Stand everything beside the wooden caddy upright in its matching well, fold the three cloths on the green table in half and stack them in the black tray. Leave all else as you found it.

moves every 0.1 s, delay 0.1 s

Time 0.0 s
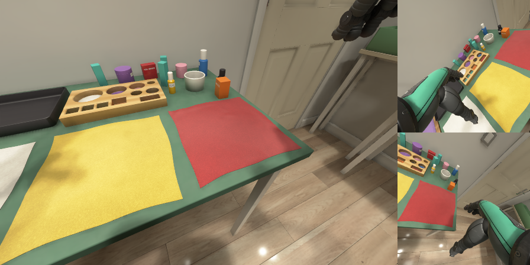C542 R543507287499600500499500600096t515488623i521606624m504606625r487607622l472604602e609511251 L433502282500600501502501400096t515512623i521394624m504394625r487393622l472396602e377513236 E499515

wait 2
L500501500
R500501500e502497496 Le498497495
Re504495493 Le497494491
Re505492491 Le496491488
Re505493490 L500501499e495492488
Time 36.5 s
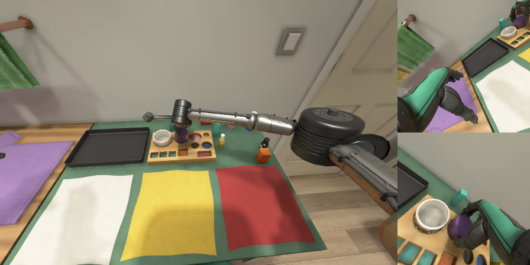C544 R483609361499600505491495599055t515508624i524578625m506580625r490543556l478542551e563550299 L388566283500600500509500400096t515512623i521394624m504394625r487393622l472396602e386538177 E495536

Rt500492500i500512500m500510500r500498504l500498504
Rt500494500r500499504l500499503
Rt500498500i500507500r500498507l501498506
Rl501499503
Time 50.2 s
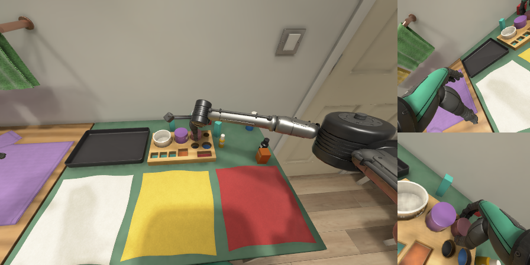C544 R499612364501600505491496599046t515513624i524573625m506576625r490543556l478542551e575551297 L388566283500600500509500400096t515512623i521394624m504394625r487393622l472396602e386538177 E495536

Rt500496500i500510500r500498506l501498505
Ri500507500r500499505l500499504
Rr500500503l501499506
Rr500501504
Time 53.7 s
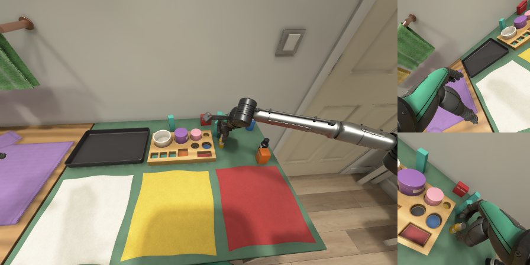C544 R528608356500600500491500600031t515524624i524570625m506571624r490540565l479539559e601547285 L388567283500600500509500400096t515512623i521394624m504394625r487393622l472396602e386538177 E495536

Ri500502501
Rt500499500
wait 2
Rt500506500i500495500m500495500
Ri500494500
Rt500506500i500494500m500494500
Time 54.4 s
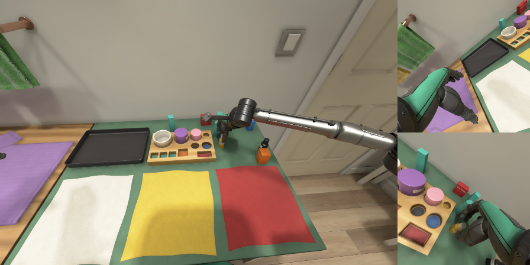C544 R528608356500600500491500600029t515525625i524569626m506569626r490540566l478539560e601547285 L388567283500600500509500400096t515512623i521394624m504394625r487393622l472396602e386538177 E495536

Rt500505500i500494500m500494500
Rt500505500i500494500m500494500
Rt500505500i500494500m500494500
Rt500505500i500494500m500494500
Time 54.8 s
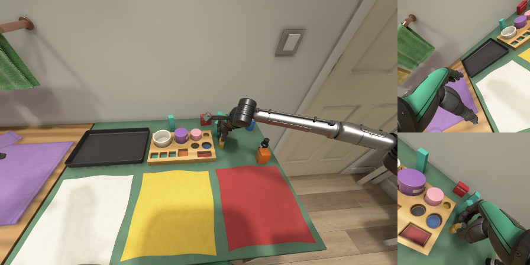C544 R528608356500600500491500600015t515531625i524562626m506562626r490540566l478539560e601547285 L388567283500600500509500400096t515512623i521394624m504394625r487393622l472396602e386538177 E495536

Rt500505500i500494500m500494500
Rt499500499i500493499m500499499
Ri500493499
Rt500509498i499498499m500496498r500500499l501500499
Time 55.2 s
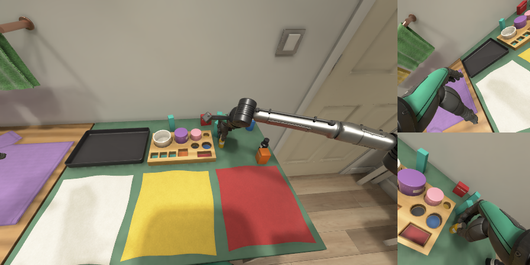C544 R528608356500600500491500600010t515532625i524555626m506559626r490540566l478539560e601547285 L388567283500600500509500400096t515512623i521394624m504394625r487393622l472396602e386538177 E495536

Rt502515497i499498499m500493498r500500497l501500497
Rt502516496
Rt502513496i499495498m499492497r500500497l501500497
Rr500500497l501500497
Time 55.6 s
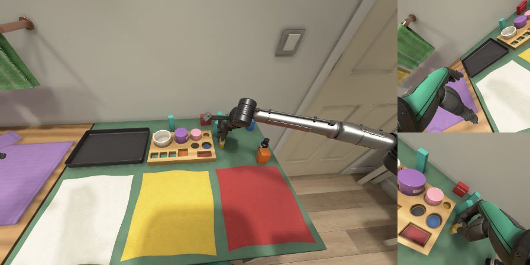C544 R528608356500600500491500600007t516535625i524556626m507559626r490540563l479539557e601547285 L388567283500600500509500400096t515512623i521394624m504394625r487393622l472396602e386538177 E495536

Rr500500497
hold
Rr500500497l500500498
hold
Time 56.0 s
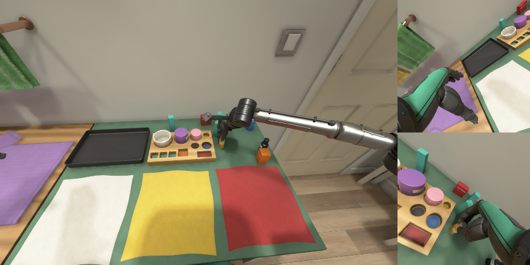C544 R528608356500600500491500600007t516535625i524555625m506558626r490540560l479539554e601547285 L388567283500600500509500400096t515512623i521394624m504394625r487393622l472396602e386538177 E495536

hold
R500498500t500512496r500501498l500501498
R500496500
R500491500
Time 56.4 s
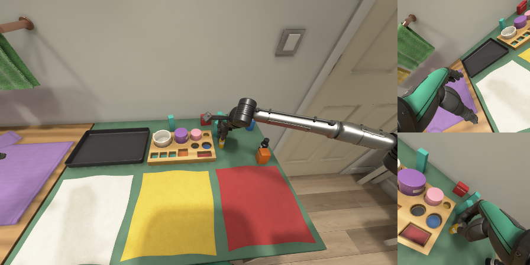C544 R528607356500600500491500600007t516535625i524555625m506558626r491541557l479540552e601547285 L388567283500600500509500400096t515512623i521394624m504394625r487393622l472396602e386538177 E495536

R500486500m500492496r499501499l500501499
R500481500
R499479501
R495479503r500502499l500501500
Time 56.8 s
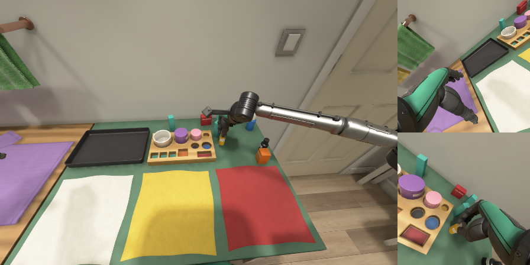C544 R528602356500600500491500600007t516535625i524555625m506558626r490541557l478541551e601546285 L388567283500600500509500400096t515512623i521394624m504394625r487393622l472396602e386538177 E495536

R490482506501500500500
R485489510
R481496512502500499500
R479499512502500499500
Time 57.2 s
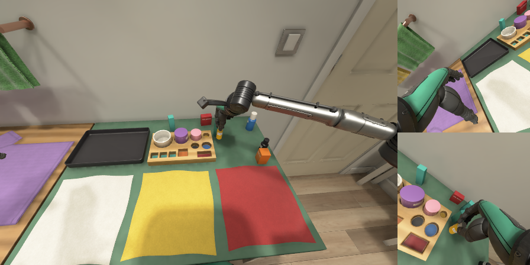C544 R524596359500600501491499600007t516535625i524555625m506558626r490543556l478542551e599544287 L388567283500600500509500400096t515512623i521394624m504394625r487393622l472396602e386538177 E495536

R480499512503500500500e482499512
R481499512503500500500e482498511
R482500512
R484502510502500500500
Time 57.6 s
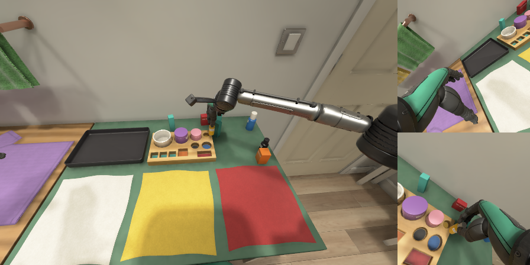C544 R516595364501600505491496599007t516535625i524555625m506558626r490543556l478542551e591544292 L388566283500600500509500400096t515512623i521394624m504394625r487393622l472396602e386538177 E495536

R488505508t499511497m500491496
R493505504
R497504501
R500502500501500500500
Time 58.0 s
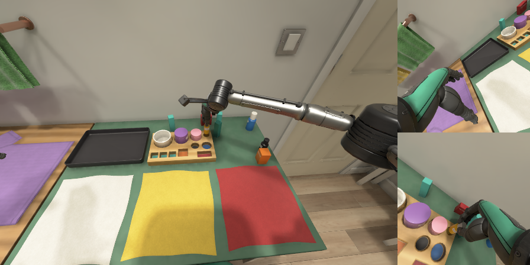C544 R511597366501600506491494599007t516534625i524554625m507558626r490543556l478542551e586545294 L388567283500600500509500400096t515512623i521394624m504394625r487393622l472396602e386538177 E495536

Rt500513496i499496499
hold
hold
R500500500
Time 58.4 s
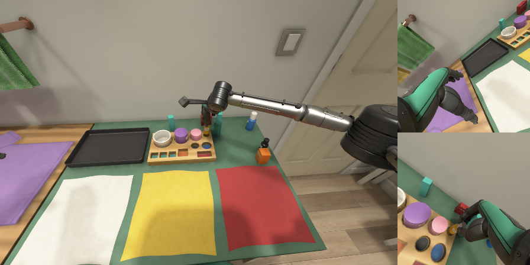C544 R511598367501600507491494599007t516534625i524554626m507558626r490543556l478542551e586545294 L388567283500600500509500400096t515512623i521394624m504394625r487393622l472396602e386538177 E495536

R500501500t500514495m499490495
R501502501499500500500i498496498
R501503501
R501504501499500500500t500514496
